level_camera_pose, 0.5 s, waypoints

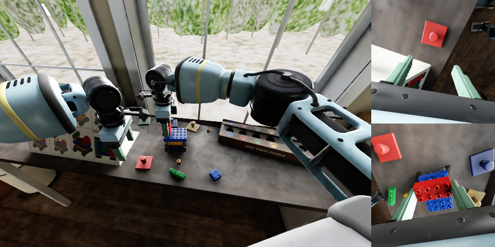R -76 383 399, 0 100 -1, 1 1 100, 62. L -204 376 293, -1 100 0, -1 0 -100, 75. Base. Camera 1291, 0 67 74, 100 0 0
R481596350500600499501501600062 L449594323499600500499500400075 B500500500

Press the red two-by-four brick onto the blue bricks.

R482597350500600499500501600053 L449594323500600501499501400075 B501501500
